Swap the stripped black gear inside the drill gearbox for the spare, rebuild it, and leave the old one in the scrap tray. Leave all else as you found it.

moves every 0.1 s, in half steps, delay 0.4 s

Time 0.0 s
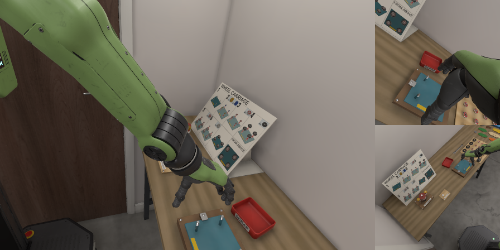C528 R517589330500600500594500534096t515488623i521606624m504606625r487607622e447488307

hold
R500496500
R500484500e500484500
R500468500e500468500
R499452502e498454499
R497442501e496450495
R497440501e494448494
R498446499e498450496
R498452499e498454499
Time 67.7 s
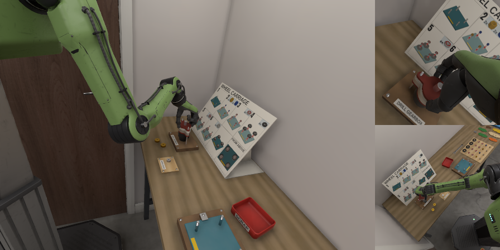C528 R508607452500600500585500552051t516512624i524578625m506578625r490541563e466568368

R499476502498500499500
R499460502497502498500
R499450502497504498500r500501498
R498450508
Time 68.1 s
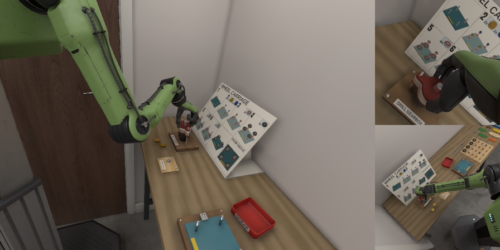C528 R508607452500600500585500552051t515512624i524577625m506577625r490541559e466568368

R497454524498498499500
R496468549500490500500
R494484576500480500500
R492496595502474501500
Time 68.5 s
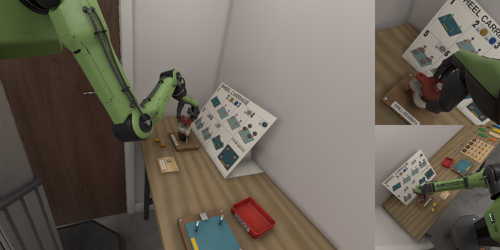C528 R508598452501600498586500551051t515512624i524577626m506577625r490542556e467567370

R492500603502474501500
R492500603502474501500
R493500601502476501500
R491500602502478501500
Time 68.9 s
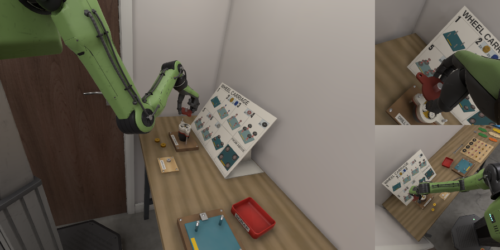C528 R507593463501600498581500559051t515512624i524577626m506577625r490542556e467568380

R492502600502480501500
R492514595502480501500
R494532585503482499500
R494556564503486499500
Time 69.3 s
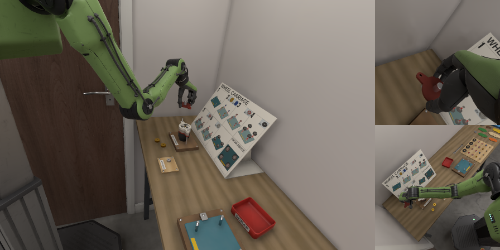C528 R506593484500600499569501572051t515512624i524577626m506577625r490542556e464566399

R497578540503490499500
R499594521500494500500
R500598507500496500500
R500590500
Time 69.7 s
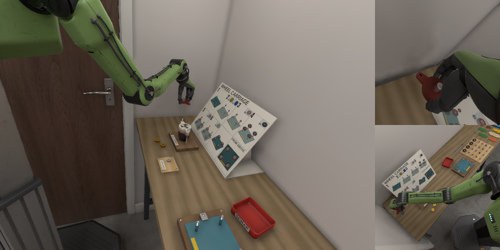C528 R504597503500600499559500581051t515512624i524577626m506577625r490542556e462559415

R499572497
R499550497
R501530498501498498500
R501520498
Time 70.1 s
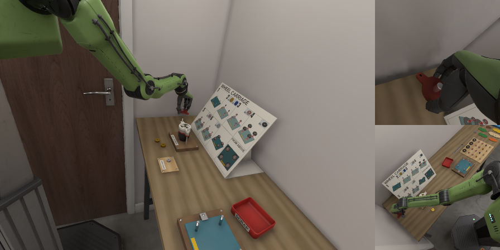C528 R504616507500600499555501584051t515512624i524577626m506577625r490542556e461556421

R500514500
R500510500t501511499i499494499m500495499
Rt500499500i500499500m500499500
Rt500499500i500502500m500501500
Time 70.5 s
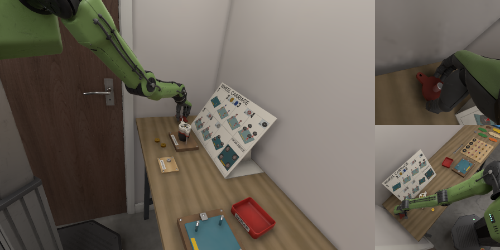C528 R504626507500600500554500584051t515512624i524577626m506577625r490542556e461554423

Rt500498500i500503500m500503500
Rt500498500i500504500m500504500
Rt500494500i500508500m500508500r500499503
Rt500497500r500499505
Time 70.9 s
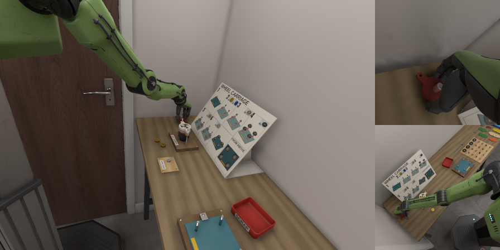C528 R504627507500600500554500584053t515509624i524578626m506578625r490542556e461553424

Rt500499500r500498507
Rr500499506
Rt500501500r500499505
hold
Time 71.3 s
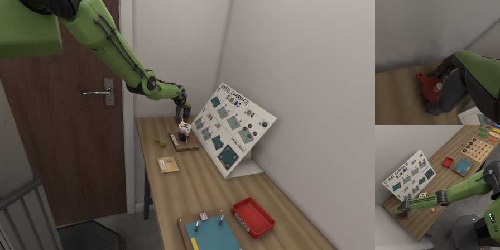C528 R504627507500600500554500584064t515505624i524585626m506584625r490542557e461553424

hold
R500488500r500500501
R500474500500502500500
R500456500
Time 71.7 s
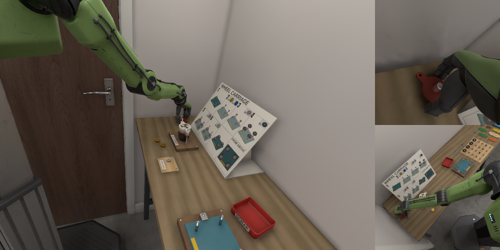C528 R504627507500600500554500584066t515506624i524587626m506587625r490540565e461553424

R498440499500502500500
R499424497500502500500
R499416495500504500500
R501418482500506500500
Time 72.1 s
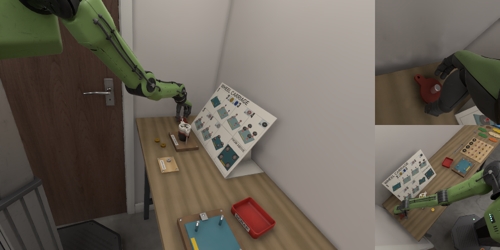C528 R504624507500600500554500584066t515506624i524587626m506587625r490540566e461554423

R502430466500508500500
R504448442499512502500
R504464423499516502500
R506482408499520502500
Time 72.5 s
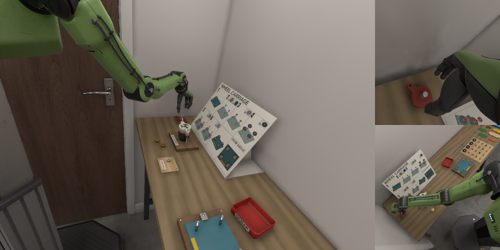C528 R504608506500600500556499583066t515506624i524587626m506587625r490540566e461557419

R507494402500522500500
R507500399500522500500
R507500399500524500500
R507500399499526502500
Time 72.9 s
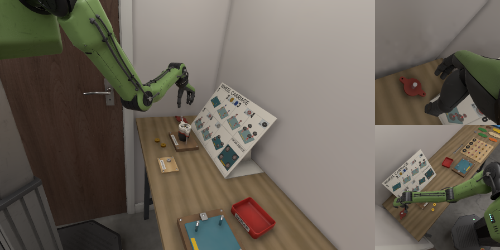C528 R505598493500600500564500577066t515506624i524587626m506587625r490540566e461563409

R508502400499526502500
R507506406498524499500
R506514415498522499500
R504530439
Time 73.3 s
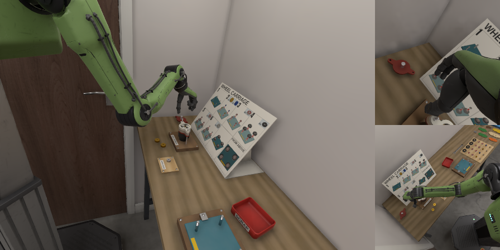C528 R506598473500600501576499565066t515506624i524587626m506587625r490540566e463568391

R502544469
R502542489500496500500
R500532500
R499518502500496500500
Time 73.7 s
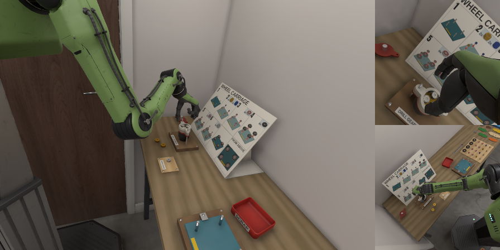C528 R508600454500600500586500551066t515506624i524587626m506587625r490540566e467568373

hold
hold
hold
R500500500t500505500i499496500m500495500
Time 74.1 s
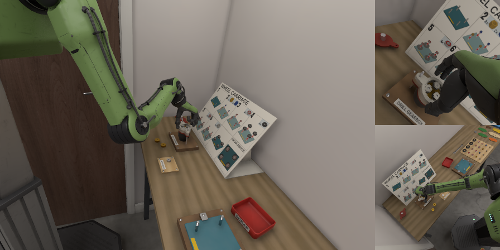C528 R508608452500600500585500553066t515506624i524587626m506587625r490540566e465568367

hold
Rt500505500i500496500m500495500
Rt500505500i500496500m500495500
Ri500495500m500495500
Rt500499500i500495500m500495500
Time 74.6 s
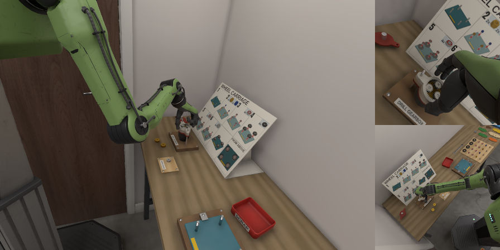C528 R508608452500600500585500553061t515508624i524585626m506584625r490540566e465568367

Ri500499500m501500500
Rt500508499i500498499m500497499r500500499
Rt501518498i499495499m500495498r500500497
Rt501523497i499491499m500491498
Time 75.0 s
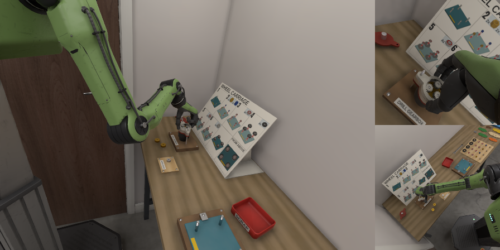C528 R508608452500600500585500553054t515511624i524580626m506580625r490540566e465568367

Rr500500497
Rt501522497i499489499m500489498r500500497
Rt501521497
Rr500500497
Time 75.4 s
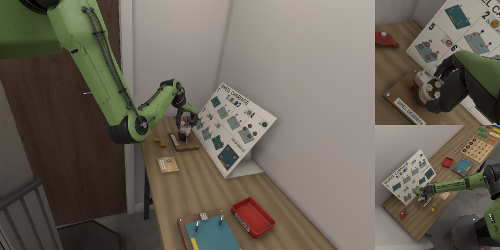C528 R508608452500600500585500553052t516512624i524579625m506579625r490540564e465568367

Ri499490499
R500492500r500501497
R500480500498500499500
R499468502497500498500
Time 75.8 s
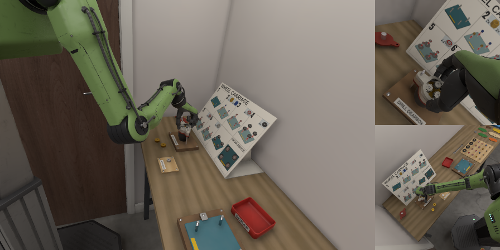C528 R508608452500600500585500553051t516513624i524579625m506578625r490540561e465568367

R499464502497500498500r500501499
R499460502497502498500
R500458500498504499500
R496458507498502499500r500501499
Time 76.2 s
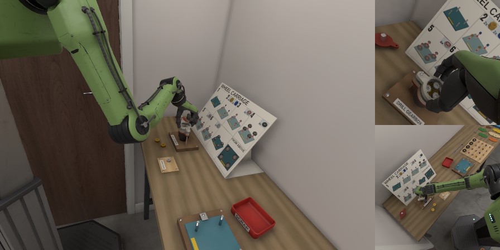C528 R508606452501600500585500553051t516513624i524579625m506578625r490541558e466568368

R492458521500498500500
R484468542500488500500
R475484565500478500500
R469498579501472503500
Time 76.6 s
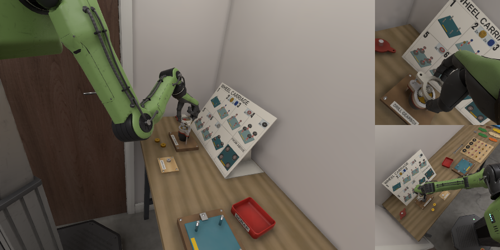C528 R508597452502600498586499552051t516513624i524579625m506578625r490542557e468567369

R468500588502470501500
R467506590503470502500
R467514590503472502500
R470534578502476504500
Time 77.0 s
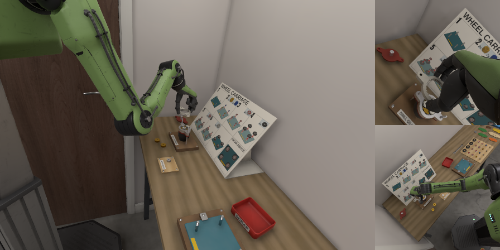C528 R504592461502600498579500561051t516513624i524579625m506578625r490543556e466568378

R476556563502480501500
R483578541502484501500
R490590520502490501500
R497594505500494500500
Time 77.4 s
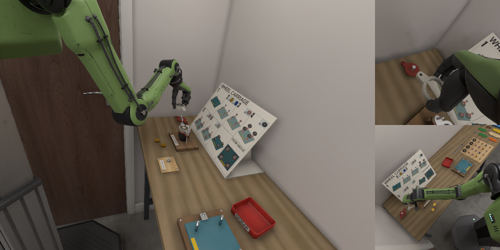C528 R498594480501600500566500576051t516513624i524579625m506578625r490543556e459569393

R499592497500496500500
R499580497
R501562498503498499500
R500544500
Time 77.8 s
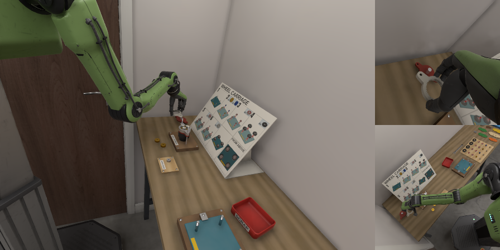C528 R495610487500600500558500582051t516513624i524579625m506578625r490543556e455569399

R500530500500498500500
R500516500t500511499i499495499m500495499
R500506500t500501500i500499500m500499500
Rt500499500i500502500m500501500
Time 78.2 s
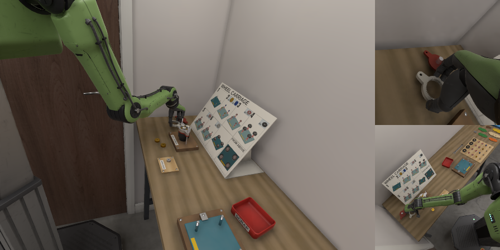C528 R495625487500600500556500583051t516513624i524579625m506578625r490543556e453569399

Rt500498500i500503500m500503500
Rt500497500i500504500m500504500
Rt500494500i500507500m500508500r500499502
Rt500496500m500508500r500499505
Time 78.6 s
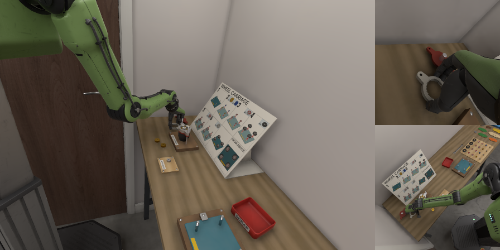C528 R495628487500600500556500583053t515511624i524579625m506579625r490543556e453569400

Rm500508500r500497506
Rr500498506
Rr500499505
hold
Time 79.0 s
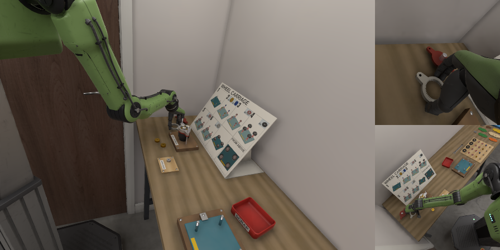C528 R495628487500600500556500583064t515507624i524586626m506585625r490542557e453569399

Rt500501500m501500500
Rm500499500
Rr500500501
Rm500498500
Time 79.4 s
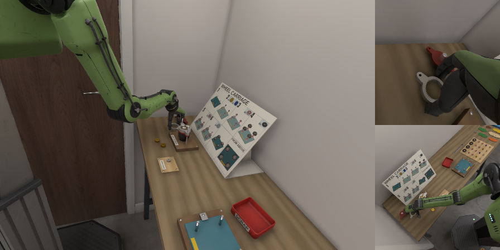C528 R495628487500600500556500583068t515506624i524588625m506590625r490540565e453569399

R500490500m500498500
R500472500500502500500m500498500
R500448500
R500426500500504500500
R501412498500504500500
R502408492500506500500
R509416473500512500500
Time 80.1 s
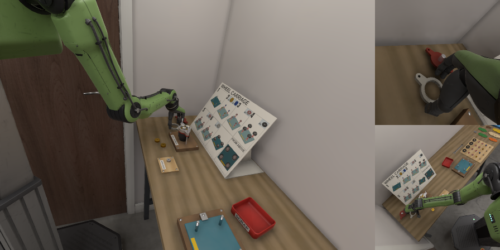C528 R495626487500600500556500583067t515506624i524588625m506588625r490540566e453569399

R518428450500518500500
R527450428500524500500
R532474412499530502500
R536492405499534502500
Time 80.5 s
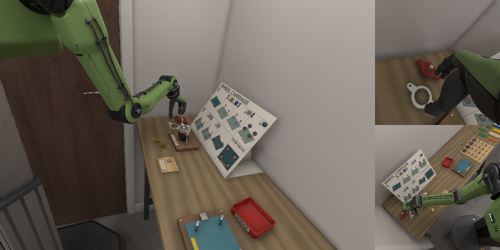C528 R495609486500600500558500581066t515506624i524588625m506588625r490540566e454569398

R537498403500536500500
R533508413500532500500
R527520428498524499500
R518536450498514499500
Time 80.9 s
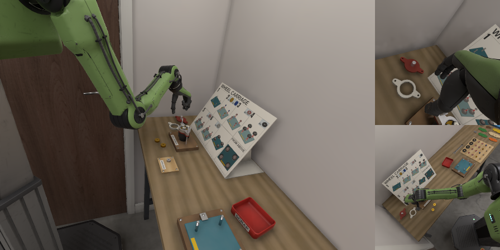C528 R500598473500600500571500570066t515506624i524588625m506588625r490540566e460570387

R510550476500502500500
R502552492500494500500
R501542498498492499500
R500526500
